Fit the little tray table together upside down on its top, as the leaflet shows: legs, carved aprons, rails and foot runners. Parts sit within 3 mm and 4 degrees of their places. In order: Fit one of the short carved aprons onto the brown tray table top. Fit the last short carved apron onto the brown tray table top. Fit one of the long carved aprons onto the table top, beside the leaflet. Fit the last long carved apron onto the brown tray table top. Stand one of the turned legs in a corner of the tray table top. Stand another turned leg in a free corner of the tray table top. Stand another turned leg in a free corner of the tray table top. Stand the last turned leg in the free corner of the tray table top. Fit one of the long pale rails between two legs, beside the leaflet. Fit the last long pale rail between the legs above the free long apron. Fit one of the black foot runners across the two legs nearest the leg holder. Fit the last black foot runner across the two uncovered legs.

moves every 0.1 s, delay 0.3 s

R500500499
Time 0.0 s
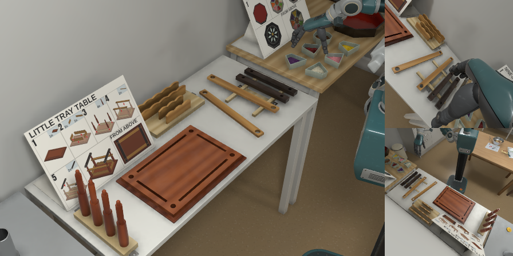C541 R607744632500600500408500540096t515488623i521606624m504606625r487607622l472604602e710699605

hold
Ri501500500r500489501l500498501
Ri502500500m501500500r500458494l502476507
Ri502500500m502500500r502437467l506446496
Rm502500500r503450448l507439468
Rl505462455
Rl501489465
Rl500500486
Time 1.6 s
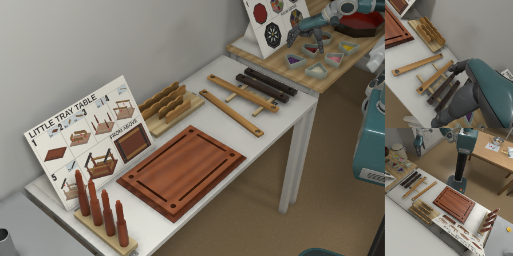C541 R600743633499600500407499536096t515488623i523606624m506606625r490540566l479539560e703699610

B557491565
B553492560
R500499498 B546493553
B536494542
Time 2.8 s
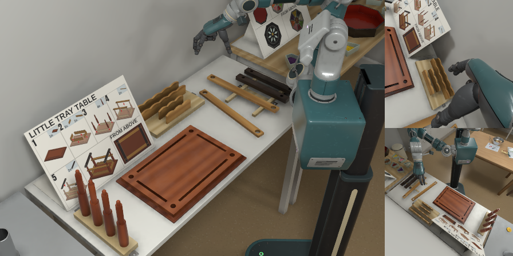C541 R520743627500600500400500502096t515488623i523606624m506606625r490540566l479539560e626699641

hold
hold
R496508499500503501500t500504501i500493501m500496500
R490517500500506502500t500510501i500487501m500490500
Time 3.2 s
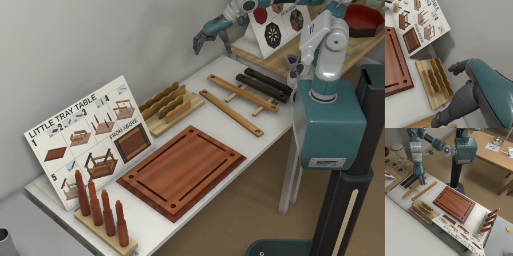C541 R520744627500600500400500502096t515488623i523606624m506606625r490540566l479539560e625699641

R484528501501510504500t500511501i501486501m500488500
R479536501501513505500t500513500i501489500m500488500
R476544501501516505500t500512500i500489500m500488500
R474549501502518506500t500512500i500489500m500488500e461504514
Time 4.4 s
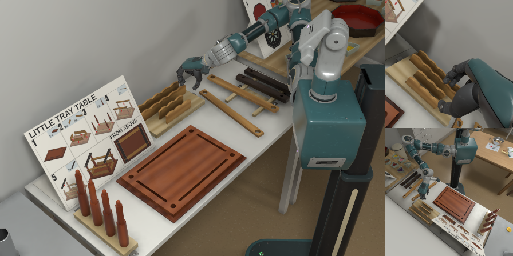C541 R496785630485599508414483549033t515521624i524568626m506571625r490540566l479539560e594722656

R494527500t501511497i499494498m500495498r500500498l500500498
R498520499t500501500i500499500m500499500r500500499l500500499
R500510499500501500500t500506499i500498500m500497500r500500499l500500499
R501503499500501500500t501511497i499496499m500494498r500500497l500500497
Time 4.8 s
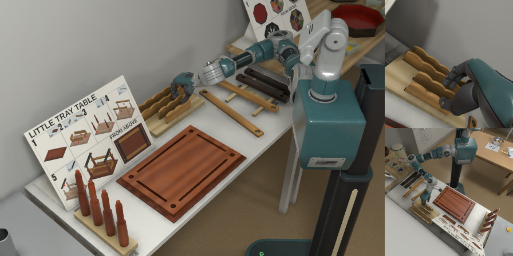C541 R488800631482597515425477562023t515527624i524564625m506566625r490540566l479539560e586758655

R500499499t500497501i500503500m500501500r500500501l500500501
Rt499493502
Ri501505501m500505502l500500502
hold
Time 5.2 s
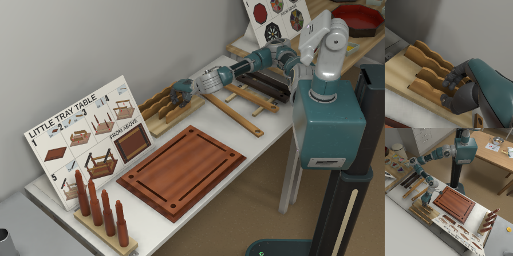C541 R487806631482597516427476564010t516535622i523560625m506561624r490540565l479539558e585763653

hold
hold
hold
R502499498
hold
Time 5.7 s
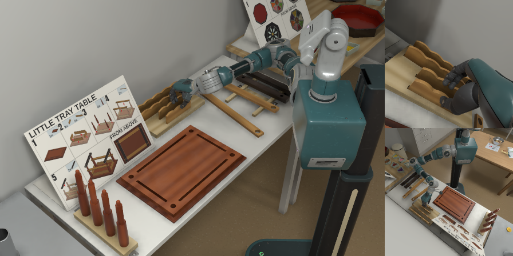C541 R487806631482597516427476564021t515529624i524565625m506565625r490540566l478539559e585763653

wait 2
Re500494502
Re497485504
Re496480505
Re497480505
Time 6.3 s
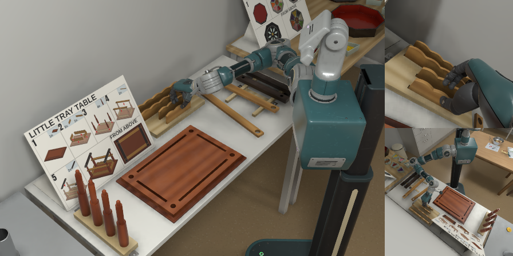C541 R488805631482597516427476564021t515529624i524565625m506565625r490540566l478539559e585763653

Re497482504
Re498483504
Re496485502
hold
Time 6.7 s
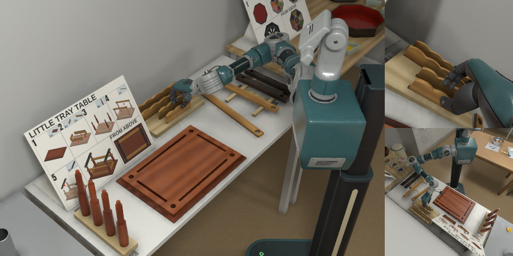C541 R488805631482597516427476564021t515529624i524565625m506565625r490540566l478539559e583757655

Re497489501
R501499499
Re497488501
hold
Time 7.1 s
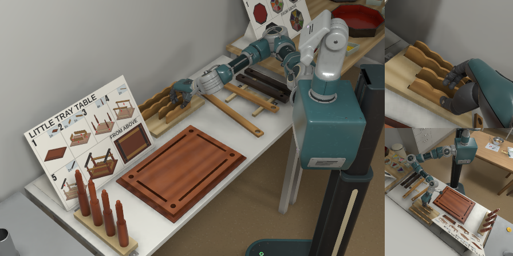C541 R487805630482597516427476564021t515529624i524565625m506565625r490540566l478539559e582751655

Re498490501
hold
hold
hold
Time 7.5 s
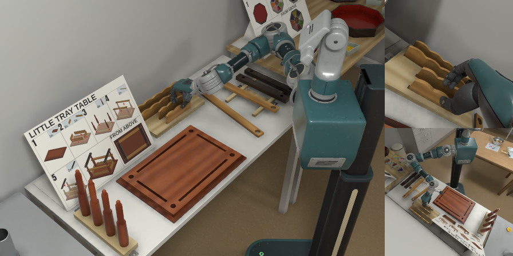C541 R487805630482597516427476564021t515529624i524565625m506565625r490540566l478539559e580747656

R501505501
R501511503
R501515502
R501516500
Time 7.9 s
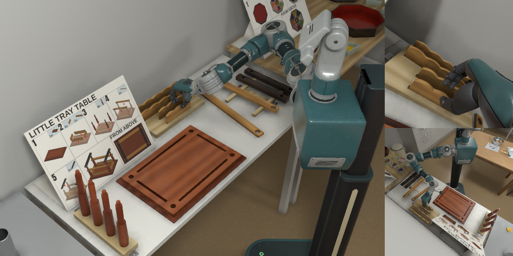C541 R487805630482597516427476564021t515529624i524565625m506565625r490540566l478539559e580746656

R500514499
R500512499
R501507499
hold
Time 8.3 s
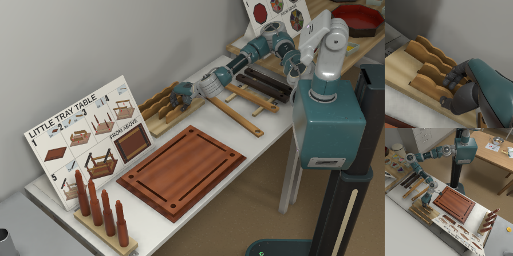C541 R488811632482597516427476564021t515529624i524565625m506565625r490540566l478539559e580747656

R501499499500501500500
hold
hold
Rt501508500i498496500m498496500
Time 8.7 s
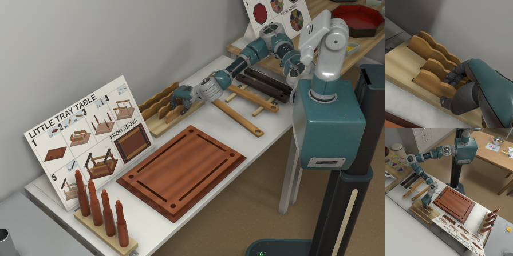C541 R487814632482597516427476564021t515529624i524565625m506565625r490540566l478539559e579749655

Rt500507501m498496501
Rt500507500i498496500m498496500
Rt500505500i499496500m499496501
Ri499496500m500495500
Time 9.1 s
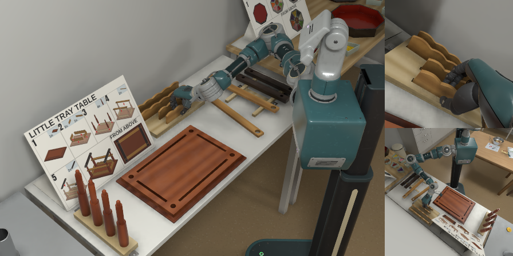C541 R487814631482597516427476565019t515530625i523564625m506564625r490540566l478539559e579749655

Ri500496500m500495500
Rt500504499i500496500m501495499
Rt500506498m501493497
Ri500496500
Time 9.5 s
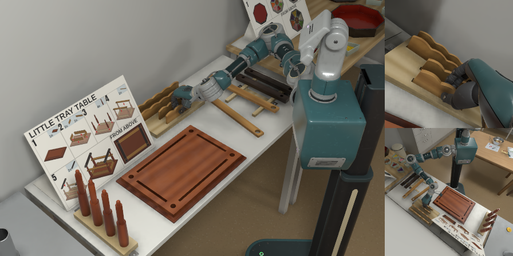C541 R487814631482597516427476565007t515537625i521559625m504559627r490540566l478539559e579749655

Ri499496499
Rt499508497i499495499
Rt499510497i499493498
R501498499
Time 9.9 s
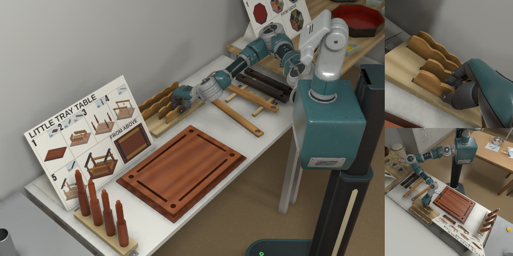C541 R487814631482597516427476564005t515537625i522557626m504556626r490540566l478539559e579749655

R501490499
R501480499
R501467498500499501500
R503460496500497500500
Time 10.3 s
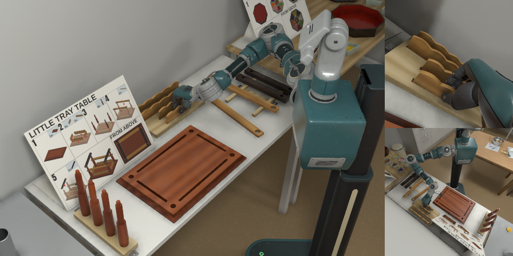C541 R487814631482597516427476564004t515536625i521555626m505556626r490540566l478539559e579749655

R507461491500491500500
R511468486500485499500
R514480483500482500500
R515492482500481500500
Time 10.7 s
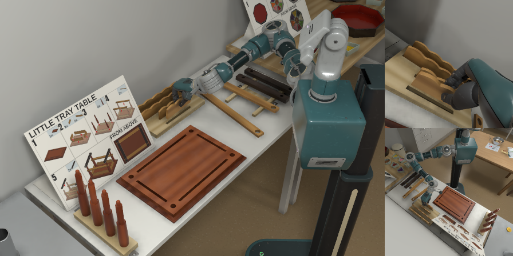C541 R488803631481597516426476563004t514536625i521555626m505555626r490540566l478539559e581745656

R515499482499481499500
R514500482499480499500
R514499482499480500500
R515499482499481500500
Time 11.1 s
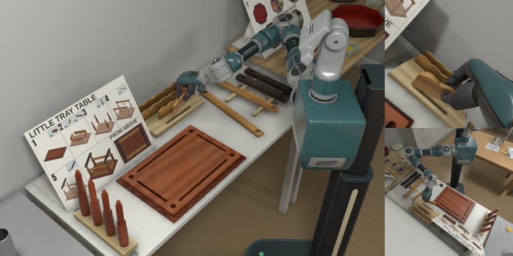C541 R493794625479597511414476544004t514536625i521555626m505555626r490540566l478539559e590738657

R515499482500481499500
R514499482500481499500
R514499482499481499500e517490498
R515500483499481499500
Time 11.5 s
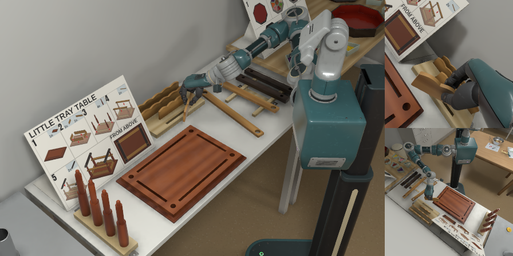C541 R498794617478597505405477519004t514536625i521555626m505555626r490540566l478539559e599732657

R514499482500480500500
R514500482500480500500
R514499482500481500500
R514499482500481499500
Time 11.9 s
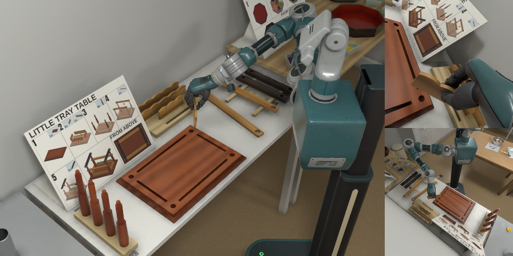C541 R504794610479598498403479493004t514536625i521555626m505555626r490540566l478539559e604728656

R514499482500481499500
R513500482500481499500
R513500482500481500500
R513500481500481500500
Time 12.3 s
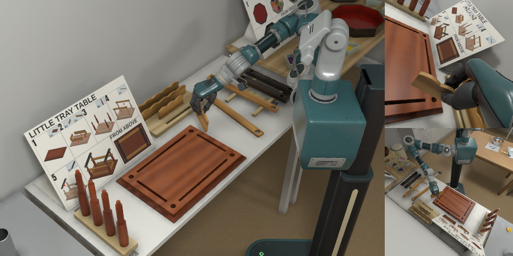C541 R509794603480598493408479466004t514536625i521555626m505555626r490540566l478539559e606722655

R512500482500482500500
R512502483500483499500
R510508485500486499500
R508515488500489500500
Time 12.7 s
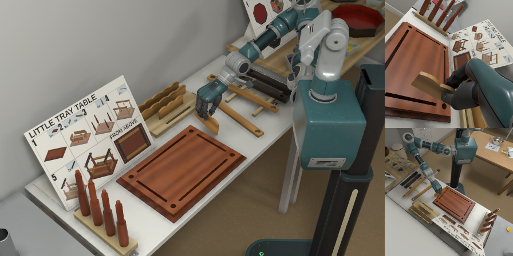C541 R515794596483598489421480443004t514536625i521555626m505555626r490540566l478539559e604716654

R504517492500494500500
R502515496
R501509498
hold
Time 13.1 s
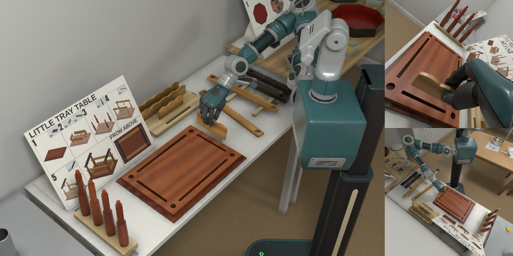C541 R519797591487598486434480428004t514536625i521555626m505555626r490540566l478539559e603721655

hold
hold
R500511497504500499500
R499522496506500499500
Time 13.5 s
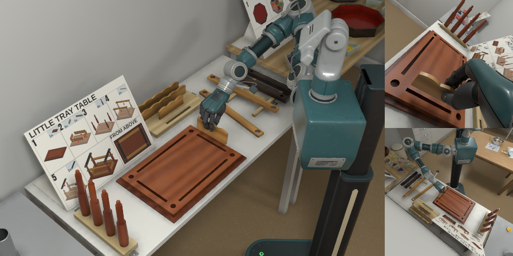C541 R519801590487598485435480427004t514536625i521555626m505555626r490540566l478539559e601723656

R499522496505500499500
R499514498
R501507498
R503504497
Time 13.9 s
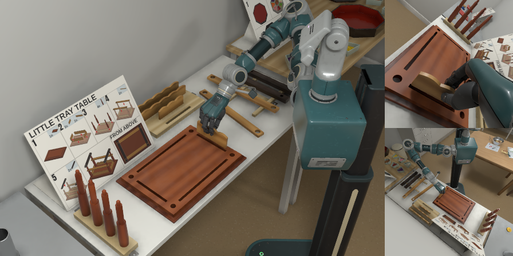C541 R519807590488599490435485426004t514536625i521555626m505555626r490540566l478539559e598726656

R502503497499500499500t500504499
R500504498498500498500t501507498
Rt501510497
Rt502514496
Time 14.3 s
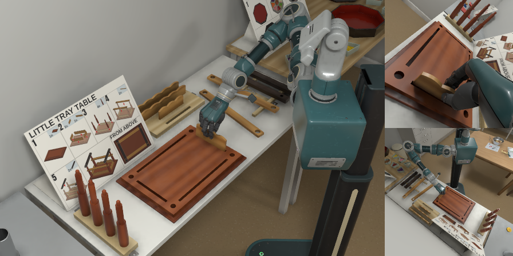C541 R519810590488599491435486426004t513536625i521555626m505555626r490540566l478539559e597728657

R501500499t503516495
Rt503517495
hold
hold
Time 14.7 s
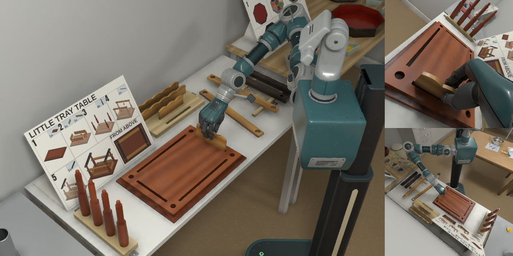C541 R519811589490599489434486426003t514536625i521555626m505555625r490540566l478539559e596729657

hold
R501500498
hold
R501501497
